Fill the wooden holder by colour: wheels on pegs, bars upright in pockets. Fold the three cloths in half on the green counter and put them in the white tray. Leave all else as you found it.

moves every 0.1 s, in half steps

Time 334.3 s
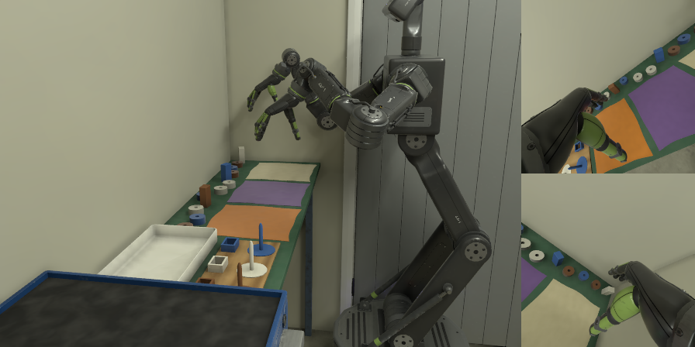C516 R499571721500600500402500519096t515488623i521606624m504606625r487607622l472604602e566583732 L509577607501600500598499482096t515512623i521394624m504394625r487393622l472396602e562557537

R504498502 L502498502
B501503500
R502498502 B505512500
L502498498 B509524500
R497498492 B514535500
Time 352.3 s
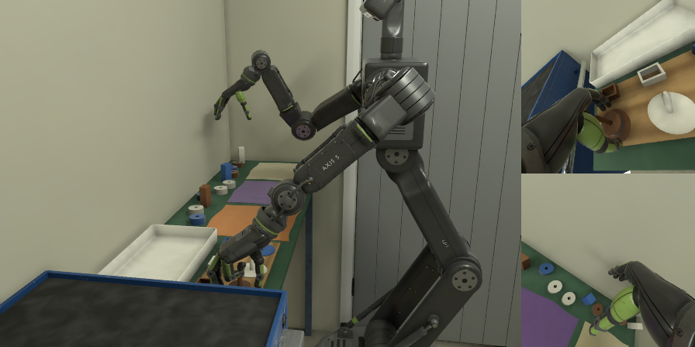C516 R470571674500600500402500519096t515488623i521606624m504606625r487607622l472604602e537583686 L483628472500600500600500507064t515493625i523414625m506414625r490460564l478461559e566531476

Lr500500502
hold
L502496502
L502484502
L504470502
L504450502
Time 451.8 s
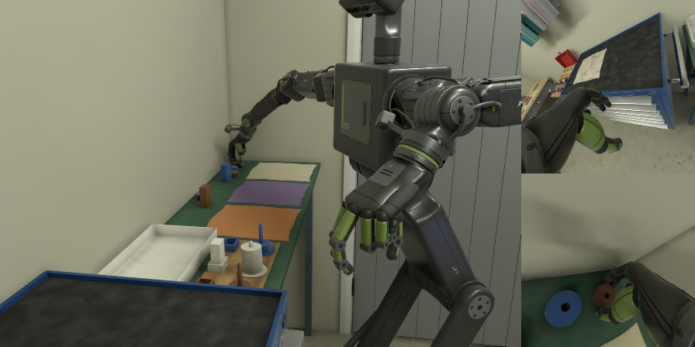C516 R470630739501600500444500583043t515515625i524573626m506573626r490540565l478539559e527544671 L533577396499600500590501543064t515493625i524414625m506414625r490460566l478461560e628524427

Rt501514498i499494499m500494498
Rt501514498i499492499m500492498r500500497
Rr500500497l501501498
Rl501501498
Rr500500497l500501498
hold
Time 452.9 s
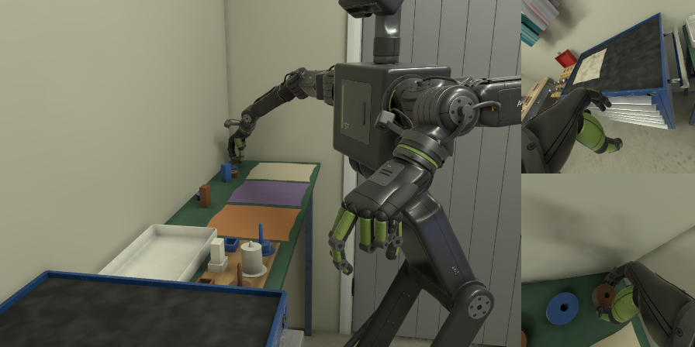C516 R470623739500600500444500583041t515517625i523572626m506573625r490541557l479541552e533542673 L532577397499600500590501543064t515493625i524414625m506414625r490460566l478461560e628524427

R506418474r499501499l500501499
R509408457
R505416432
R499438410t500514497i500493498r500502499
R492462393500498500500
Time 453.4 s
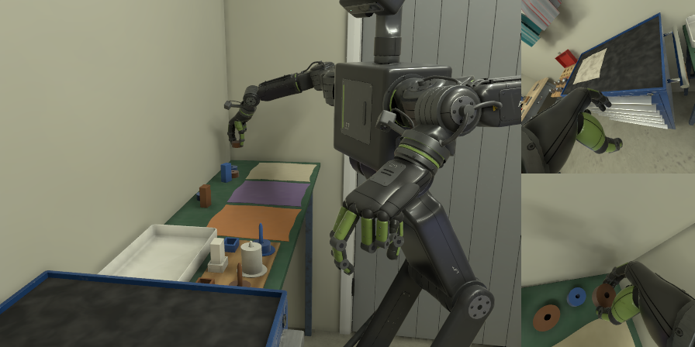C516 R471604722500600500444500583040t515517624i524572626m506573625r490542556l478542551e553537676 L533577396499600500590501543064t515493625i524414625m506414625r490460566l478461560e628524427

R487478389
R485488384500494500500
R483492386498488498500e510502501
R485494386498484498500e504506500
R485496388498480500500
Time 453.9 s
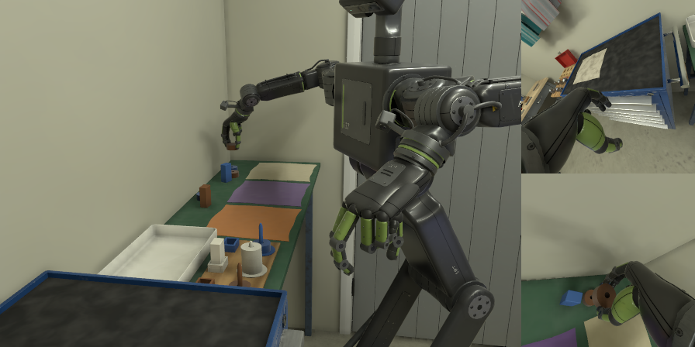C516 R468601693500600501437499578040t515517624i524572625m506573625r490543556l478542551e558535676 L533577396499600500590501543064t515493625i524414625m506414625r490460566l478461560e628524427

R485496386498476500500
R483496386498476498500
R485496388498478500500
R485498388498478500500
R485496390500476500500
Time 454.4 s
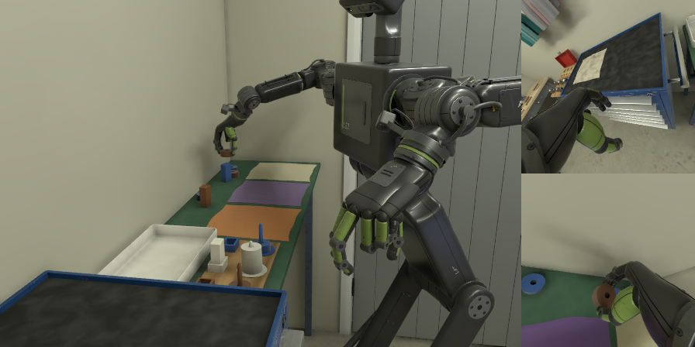C516 R464600663500600500422500563040t515517624i524572625m506573625r490543556l478542551e553535676 L533577396499600500590501543064t515493625i524414625m506414625r490460566l478461560e628524427

R485496390500476500500t502515498
R487498389500476500500
R487498389498478498500
R485496390498478498500
R487496389498476500500
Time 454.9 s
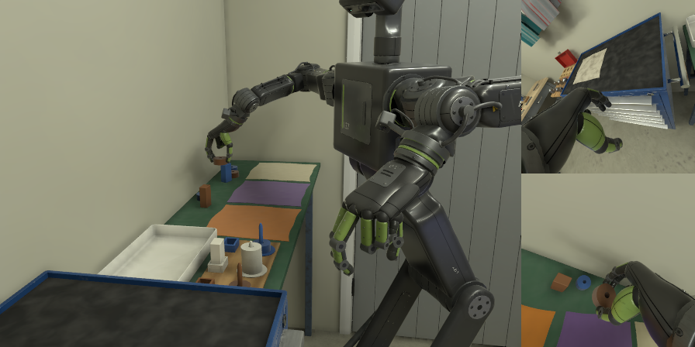C516 R460599633500600500410500545040t515517624i524572625m506573625r490543556l478542551e539537674 L533577396499600500590501543064t515493625i524414625m506414625r490460566l478461560e628524427

R487496389500476500500
R489498389500478500500
R489498391498478500500
R489498389498476500500e415510461
R491496391500476500500
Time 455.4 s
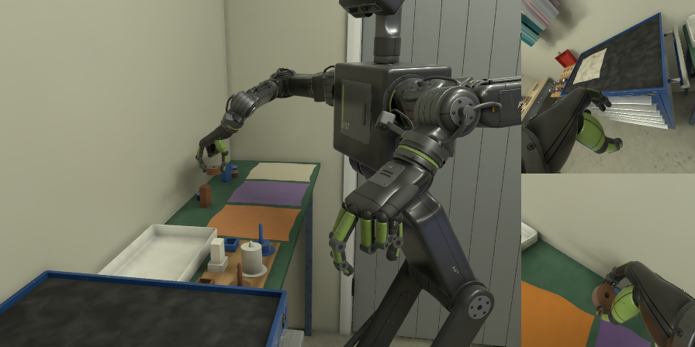C516 R457599602500600500403500524040t515517624i524572625m506573625r490543556l478542551e517542666 L532577396499600500590500543064t515493625i524414625m506414625r490460566l478461560e628524427

R493494391500478502500
R497498389498478500500
R499498390498478500500
R503498392500478500500e425504428
R509498392500476500500
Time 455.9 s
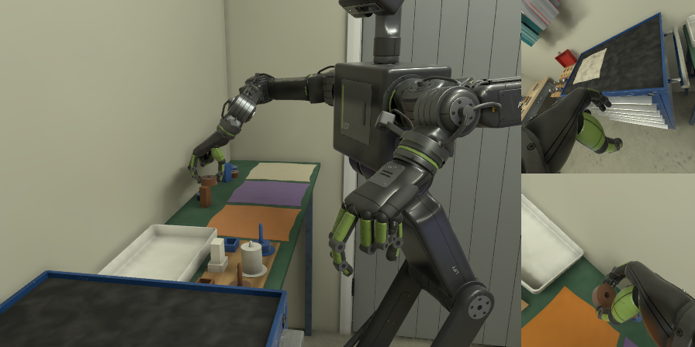C516 R456598576500600500400500506040t515517624i524572625m506573625r490543556l478542551e496544650 L532577396499600500590500543064t515493625i524414625m506414625r490460566l478461560e628524427

R513496391498476500500
R516498393498478500500
R518498393498478502500e451506412
R522496393500478502500e455502410
R526496396500478500500e461500407
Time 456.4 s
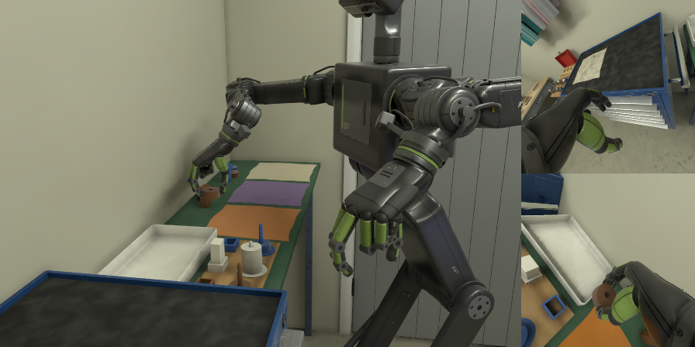C516 R461598543500600500401500483040t515517624i524572625m506573625r490543556l478542551e482546626 L532577396500600500590500543064t515493625i524414625m506414625r490460566l478461560e628524427

R530498396498476500500
R534498396498476500500
R538496397498478500500
R538498399498478500500e489502405
R538500397498476500500e493498405
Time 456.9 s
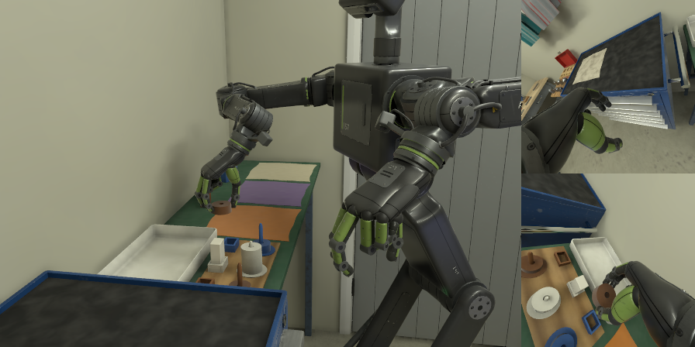C516 R471598514500600500407500462040t515517624i524572625m506573625r490543556l478542551e476547601 L532577396499600500590500543064t515493625i524414625m506414625r490460566l478461560e628524427

R536502397498476502500 Le500496500
R538506399500478500500
R536506399498478500500
R534516400498480500500
R524510424498486502500
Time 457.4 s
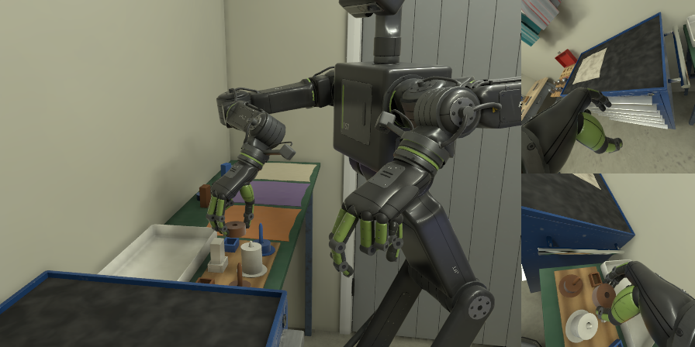C516 R480601486501600500417501445040t515517624i524572625m506573625r490543556l478542551e478549577 L532577396499600500590500543064t515493625i524414625m506414625r490460566l478461560e628524427

R513504467
R502498498
hold
hold
hold
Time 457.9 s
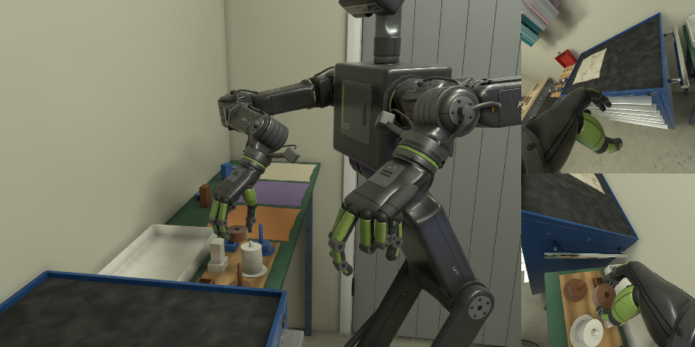C516 R480601484500600500417500444040t515517624i524572625m506573625r490543556l478542551e480550573 L532577396499600500590500543064t515493625i524414625m506414625r490460566l478461560e628524427

hold
R504498504
hold
hold
hold
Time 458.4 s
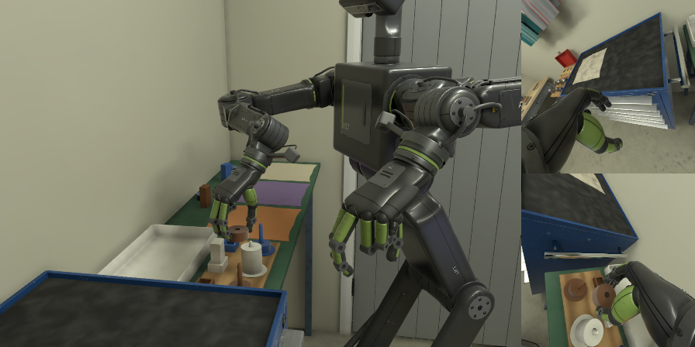C516 R481601485500600500417500444040t515517624i524572625m506573625r490543556l478542551e479550573 L532577396499600500590500543064t515493625i524414625m506414625r490460566l478461560e628524427

hold
R508508473
R514518445
R514522445
R509518461e523530462
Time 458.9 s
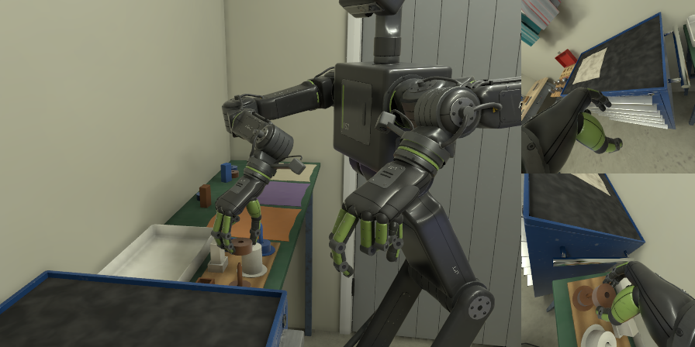C516 R483605475500600500417500444040t515517624i524572625m506573625r490543556l478542551e483552565 L532577396499600500590500543064t515493625i524414625m506414625r490460566l478461560e628524427

R503508484e514526481
hold
hold
hold
R502498500
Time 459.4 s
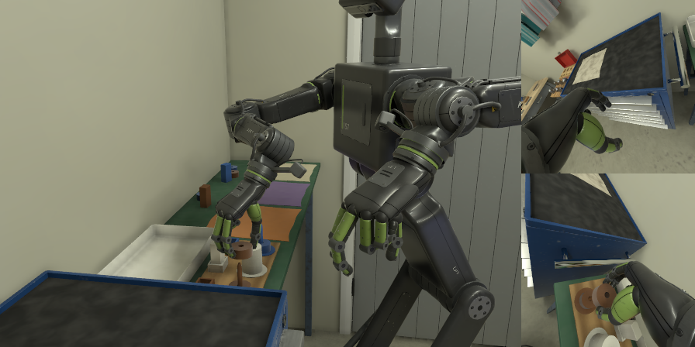C516 R483606474500600500417500444040t515517624i524572625m506573625r490543556l478542551e484555563 L532577396499600500591500543064t515493625i524414625m506414625r490460566l478461560e628524427

R498502498
R496504498
R496506498
R498508500
R500508502
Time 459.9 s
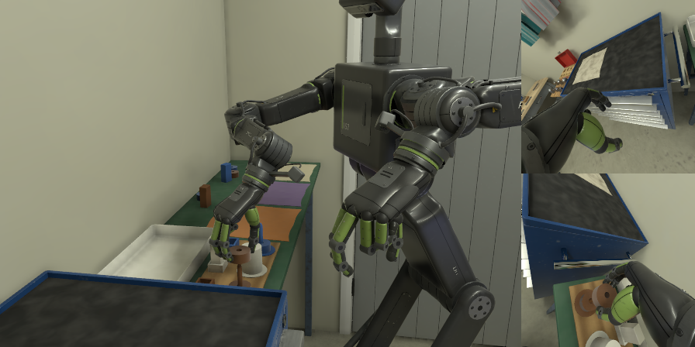C516 R482608473500600500417500444040t515517624i524572625m506573625r490543556l478542551e485556562 L532577396499600500590500543064t515493625i524414625m506414625r490460566l478461560e628524427

R502508502
R502508502
R502510502
R502510502
R502508502
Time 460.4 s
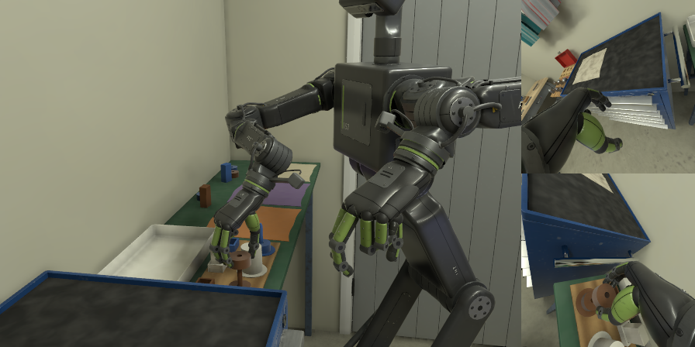C516 R482611473500600500417500444040t515517624i524572625m506573625r490543556l478542551e485558562 L532577396499600500590500543064t515493625i524414625m506414625r490460566l478461560e628524427

R502508502
R502510502
R502510504
R502508504
R502508502
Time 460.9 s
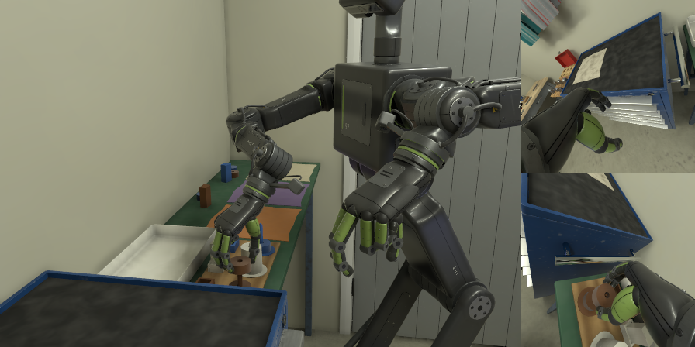C516 R482614473500600500417500444040t515517624i524572625m506573625r490543556l478542551e486560563 L532577396499600500590500543064t515493625i524414625m506414625r490460566l478461560e628524427

R502510502
R502510502e506514498
R502510502e508518499
R502508502e506514498
R502508502t502514498i498492499m500492498e506514496
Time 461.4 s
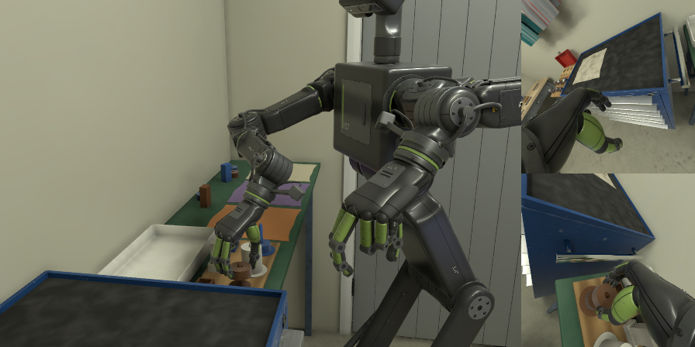C516 R482618473500600500417500444040t516517624i524572625m506573625r490543556l478542551e487563563 L532577396499600500590500543064t515493625i524414625m506414625r490460566l478461560e628524427

R502508502e506514498
R502510502e506512498
R502510502
R502510502
R502508502
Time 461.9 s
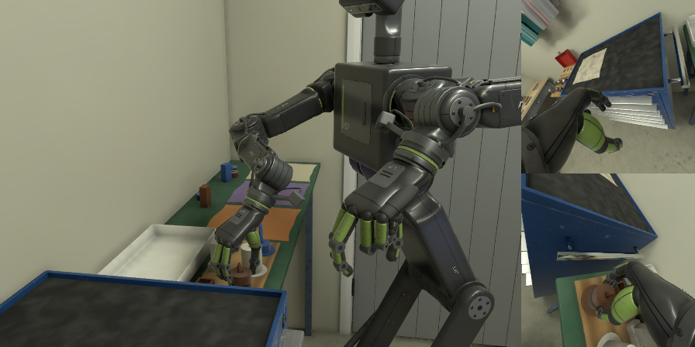C516 R482621473500600500417500444040t516516624i523572626m506572625r490543556l478542551e488566563 L532577396499600500590500543064t515493625i524414625m506414625r490460566l478461560e628524427

R502508502t500514498m500493498
R502506502
hold
R502498504
hold
Rt500512499i500494499m500494499
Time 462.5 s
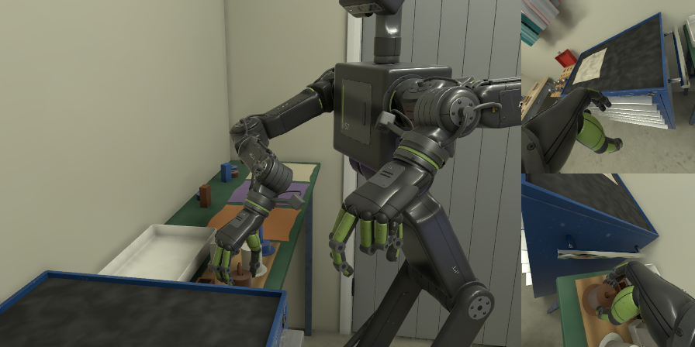C516 R482622473500600500417500444040t516516624i523572626m506572625r490543556l478542551e488567563 L532577396499600500590500543064t515493625i524414625m506414625r490460566l478461560e628524427

Rt500504500i500498500m500498500
Rt500499500i500501500m500501500
Rt500497500i499503500m500503500
Rt500495500i499505500m500505500
Rt500490499i500514499m500513499r500499502l500500502
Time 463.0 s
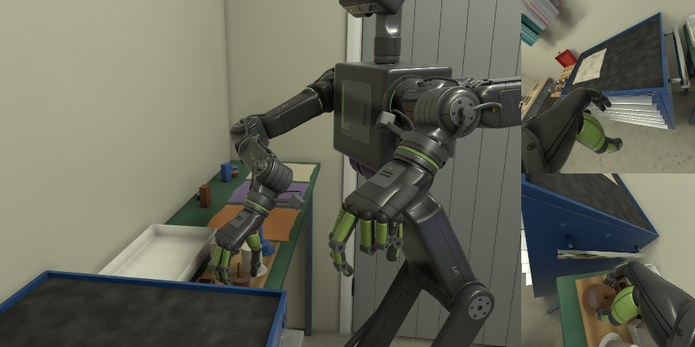C516 R482622473500600500417500444049t515512625i523576626m506577626r490543556l478542551e488567563 L532577396499600500590500543064t515493625i524414625m506414625r490460566l478461560e628524427

Rt500494500i500511500m500510500r500498506l501498505
Rt500497500i501507500r500498505l500499503
Rt500501500r500497505l501498505
Rr500498504l500500503
hold
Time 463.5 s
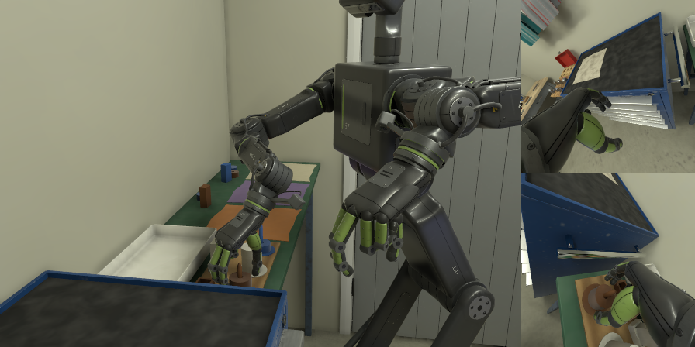C516 R482622473500600500417500444062t515508624i524586626m506585626r490539563l478540557e488567563 L532577396499600500590500543064t515493625i524414625m506414625r490460566l478461560e628524427

Rr500500502l500500502
hold
R502496502r500501501
R502482502r500501501
R500466502r500501501
R500444504l501499501
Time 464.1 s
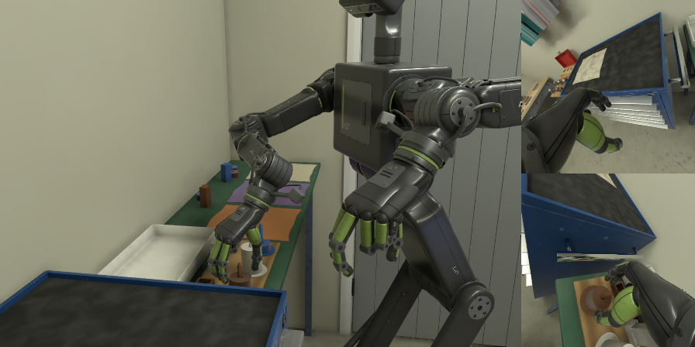C516 R482617473500600500417500444062t515508624i524586626m506585626r490540566l478540559e488565563 L532577396499600500590500543064t515493625i524414625m506414625r490460566l478461560e628524427

R500428506
R498418522e481458513
R493416544e473456532
R482438575500502500500e469470558
R474470596502506498500e472488580
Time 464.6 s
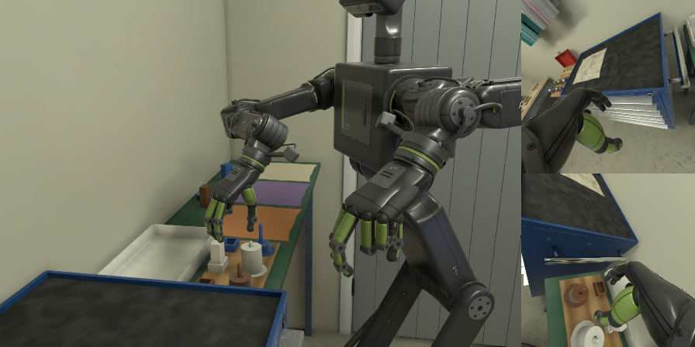C516 R479599484500600500417499445062t515508624i524586626m506585626r490540566l479539560e482556571 L532577396499600500590500543064t515493625i524414625m506414625r490460566l478461560e628524427

R469488610502514498500e477498588
R467492610500520500500e483498587
R467496608500522500500
R465498608502524500500
R465498610502524500500
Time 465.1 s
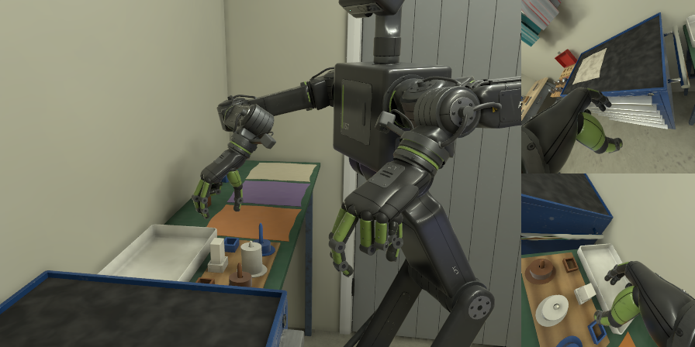C516 R471598509500600500409500459062t515508624i524586626m506585626r490540566l479539560e477556595 L532577396499600500591500543064t515493625i524414625m506414625r490460566l478461560e628524427

R465498608500522500500
R467500608500522500500e511494589
R469500608502524498500e515488589
R471498608502522498500e521488586
R473498608500522500500e529492589
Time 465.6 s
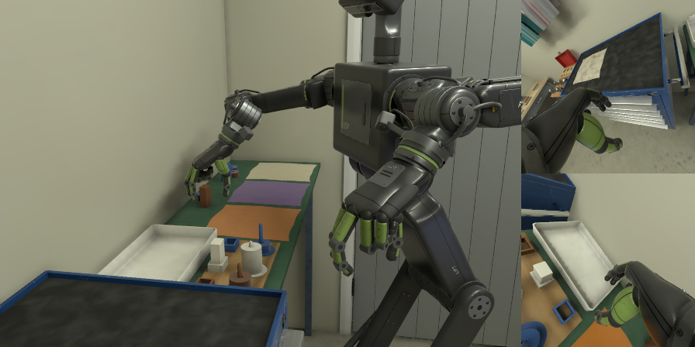C516 R461598541500600500402500481062t515508624i524586626m506585626r490540566l479539560e481555620 L532577396499600500590500543064t515493625i524414625m506414625r490460566l478461560e628524427

R477500611500522500500e537492587
R479498611500522500500e542490584
R483498611502524500500e546488582
R489500611502524500500e552486580
R493500612500522500500e558480577
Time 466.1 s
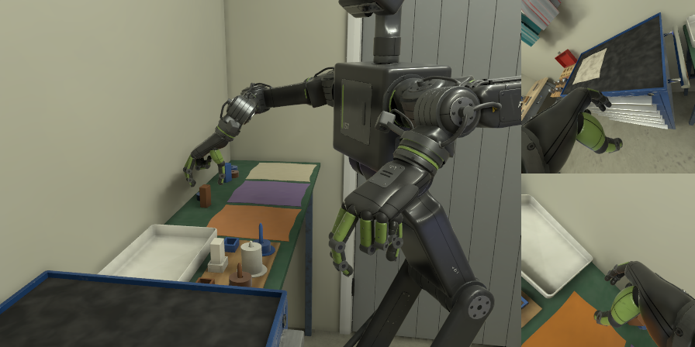C516 R456598567500600500400500501062t515508624i524586626m506585626r490540566l479539560e492552644 L532577396499600500590500543064t515493625i524414625m506414625r490460566l478461560e628524427

R497500612500522500500
R501500612500522500500
R505500613500522500500
R509500613502522500500
R511500611502524500500
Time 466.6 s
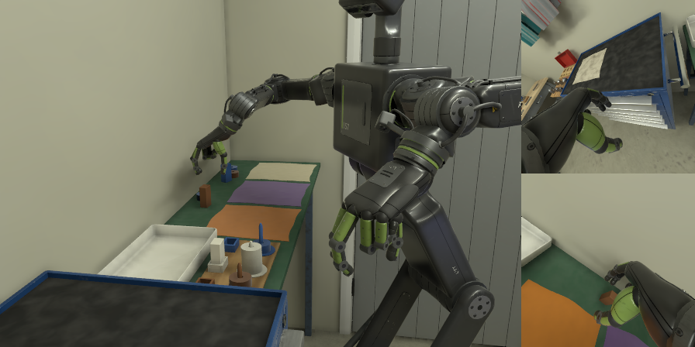C516 R456599601500600500403500523062t515508624i524586626m506585626r490540566l479539560e512546663 L532577396499600500590500543064t515493625i524414625m506414625r490460566l478461560e628524427

R513500609500524500500
R515500610500522500500
R515502612500522500500
R515502612500522500500
R515500612500524500500
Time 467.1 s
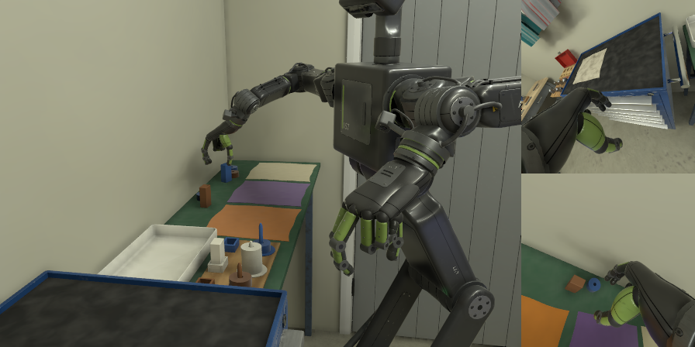C516 R460599630500600500410500543062t515508624i524586626m506585626r490540566l479539560e534538673 L533577396499600500590501543064t515493625i524414625m506414625r490460566l478461560e628524427

R513500611502524498500
R513502609502522498500e563478511
R516502608500522500500
R515500610500520502500
R515502610500516500500
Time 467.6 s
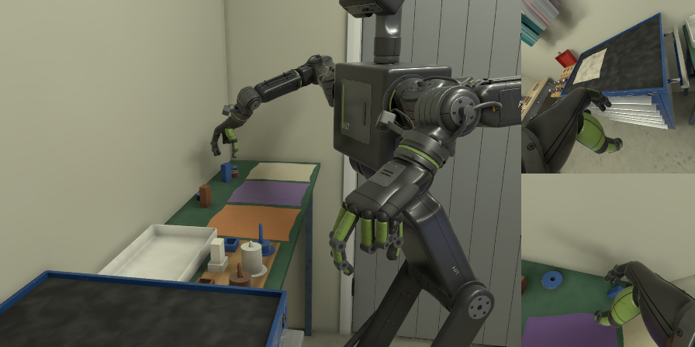C516 R464600660500600500420500560062t515508624i524586626m506585626r490540566l479539560e550531675 L533577396499600500590501543064t515493625i524414625m506414625r490460566l478461560e628524427

R515502612
R513504609
R511506609e528494498
R509512609
R504526603
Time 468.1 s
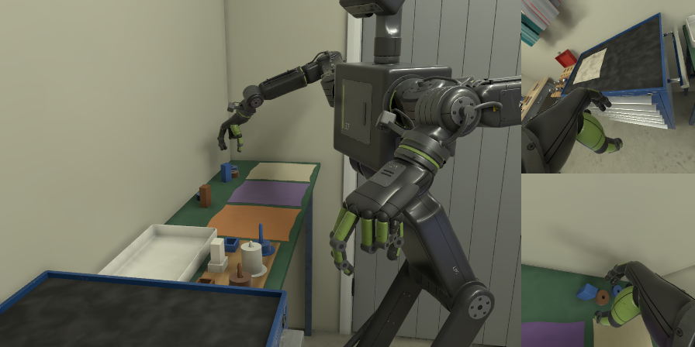C516 R467602689500600500421500562062t515508624i524586626m506585626r490540566l479539560e558528675 L533577396499600500590501543064t515493625i524414625m506414625r490460566l478461560e628524427

R499542594
R493558568
R491568537
R493560513
R498544504
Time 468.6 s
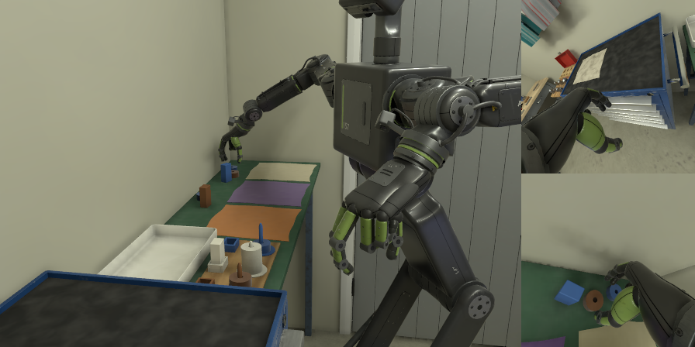C516 R466617702500600500421500562062t515508624i524586626m506585626r490540566l479539560e551531675 L532577396499600500590501543064t515493625i524414625m506414625r490460566l478461560e628524427

R500522500
hold
hold
R500498498500502500500
hold
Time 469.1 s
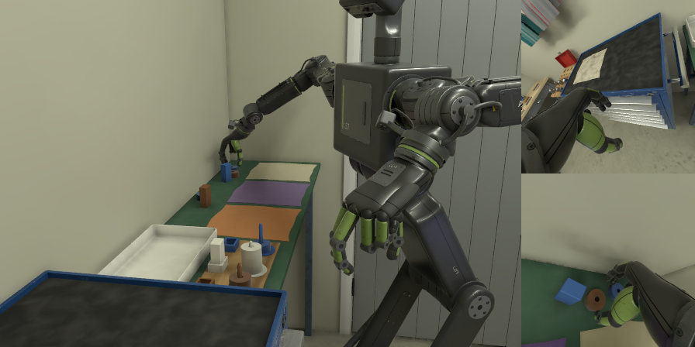C516 R466619702500600500422500562062t515508624i524586626m506585626r490540566l479539560e549532675 L533577396499600500590501543064t515493625i524414625m506414625r490460566l478461560e628524427

R500504498
R502518498
R504528498
R502530498
R502532498
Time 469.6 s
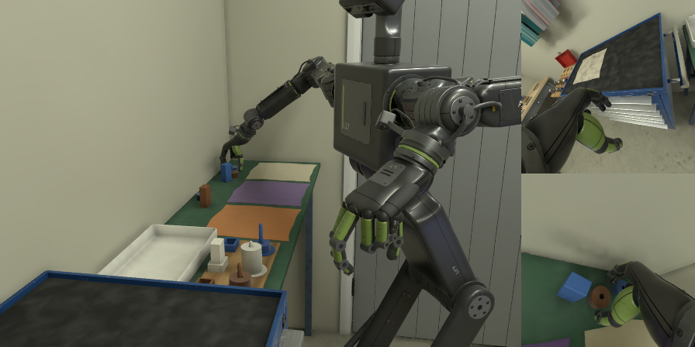C516 R467625702500600500422500562062t515508624i524586626m506585626r490540566l479539560e547533675 L533577396499600500590501543064t515493625i524414625m506414625r490460566l478461560e628524427

R500532498
R502524498
R500510498
hold
R500498500
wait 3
R498500498
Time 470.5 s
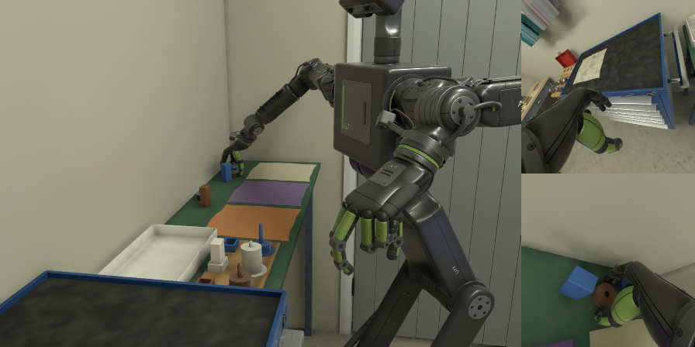C516 R467630702500600500422500562062t515508624i524586626m506585626r490540566l479539560e544534675 L533577396499600500590501543064t515493625i524414625m506414625r490460566l478461560e628524427

hold
R498498498
hold
hold
Rt500505500i500497499m500495499
Rt500506500
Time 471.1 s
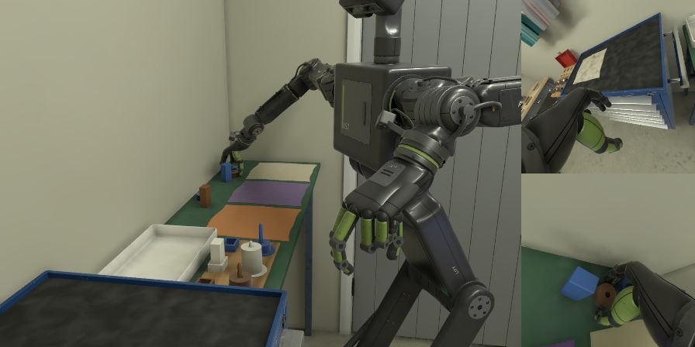C516 R467630702500600500422500562058t515510624i524584625m506583625r490540566l479539560e544535675 L533577396499600500590501543064t515493625i524414625m506414625r490460566l478461560e628524427

Ri500495500m500495500
Rt500505500i500494500m500495500
hold
Rt500504500i500495500m500495500
Rt500503500i500495500m500495500
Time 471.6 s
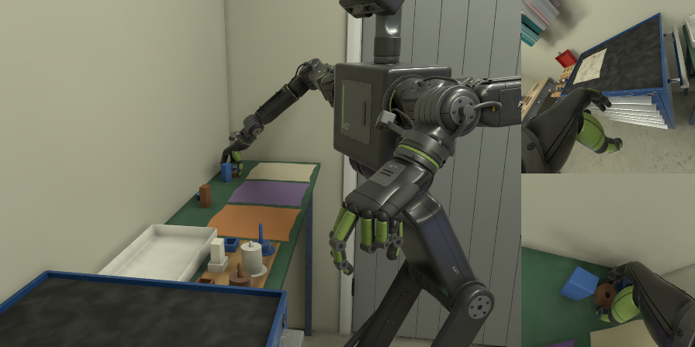C516 R467630702500600500422500562044t516517624i524577625m506576625r490540566l479539560e544535675 L533577396499600500590501543064t515493625i524414625m506414625r490460566l478461560e628524427

Rt500503500m500495500
Rt499499500i500495500m500501500
Ri500496500
Rt500502500i499500500m500499500
Rt501509499i499499500m500495499r500500499l500500499
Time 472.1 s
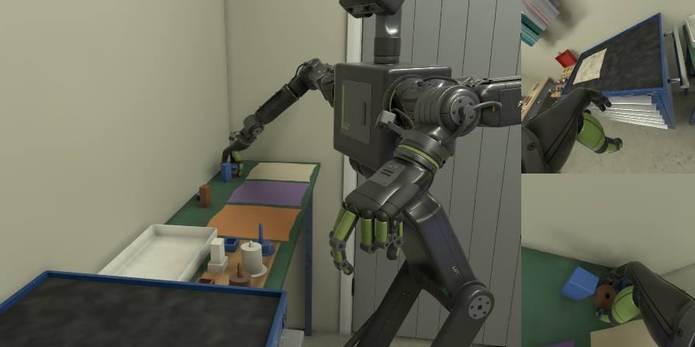C516 R467630702500600500422500562043t515516624i524573625m506575625r490540566l479539560e544535675 L533577396499600500590501543064t515493625i524414625m506414625r490460566l478461560e628524427

Rt502514498i499497499m500493498r500500497l500500497
Rt501514498i500494499m500493498
Ri500493499m500492498r500500497l501500497
Rr500500497l501501497
hold
Rt501513498r500500497l500500498
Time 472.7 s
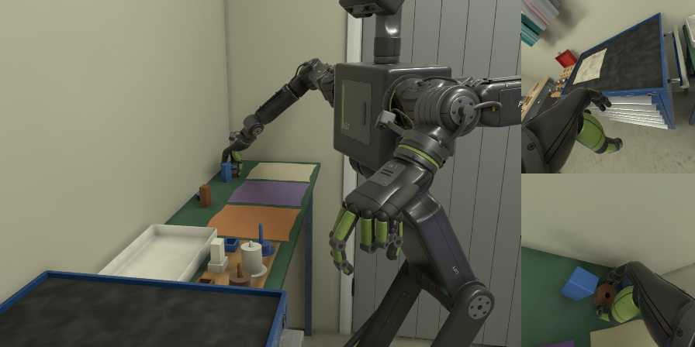C516 R467630702500600500422500562040t515518624i524573625m506574625r490540561l479540555e544535675 L533577396499600500590501543064t515493625i524414625m506414625r490460566l478461560e628524427

Rr500500497l500500498
hold
R500484498
R500466498m500493499r500501498l500501498
R502444496
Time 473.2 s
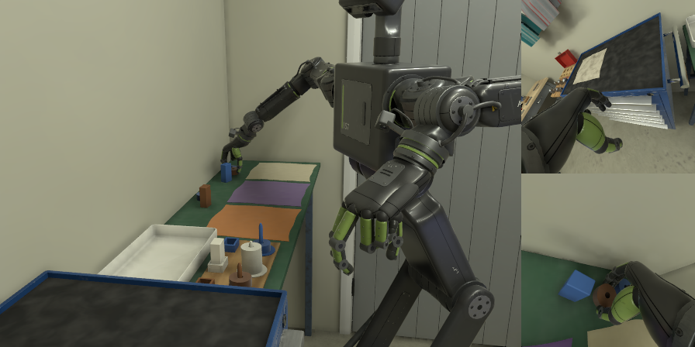C516 R467625701500600500422500562040t516518624i524573625m506574625r491540557l479540552e546533675 L532577396499600500590501543064t515493625i524414625m506414625r490460566l478461560e628524427

R505426492e542480501
R508410481r499501499l500501499e552480500
R507402464
R505416438
R499440414r500502500
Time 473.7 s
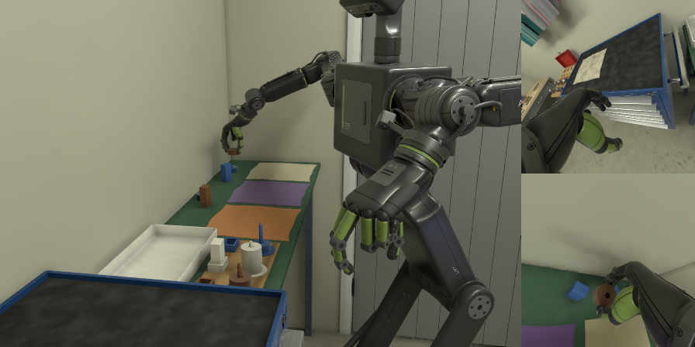C516 R468603692500600500422500563040t516518624i524573625m506574626r490541556l478542551e558528675 L533577396499600500590501543064t515493625i524414625m506414625r490460566l478461560e628524427

R490466397500498500500
R483480388500494500500
R479492388500488498500
R479496390500482498500
R479498388498480500500e462522503
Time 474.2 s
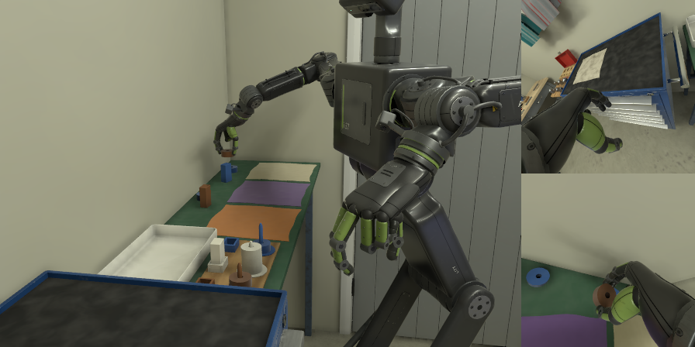C516 R464599662500600501416500554040t516518624i524573625m506574626r490543556l478542551e554529675 L533577396499600500590501543064t515493625i524414625m506414625r490460566l478461560e628524427

R479500388498478500500e454526500
R479500386500478500500
R483498390500480500500
R485498388498478500500
R485498388498478500500
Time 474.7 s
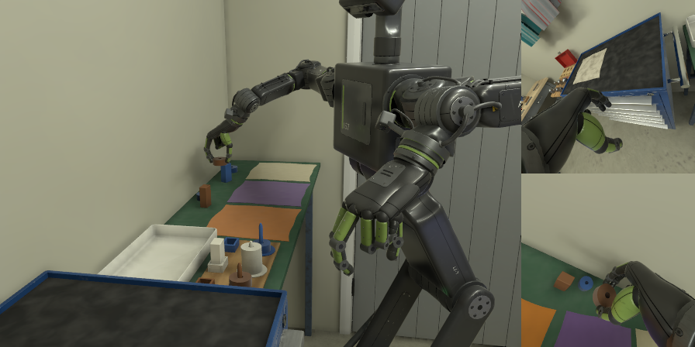C516 R459599632500600500407500537040t516518624i524573625m506574626r490543556l478542551e540535674 L533577396499600500590501543064t515493625i524414625m506414625r490460566l478461560e628524427

R485498388500478500500
R485498388500480500500
R489498389498480500500
R489498387498478500500
R491498389500478500500e414528451
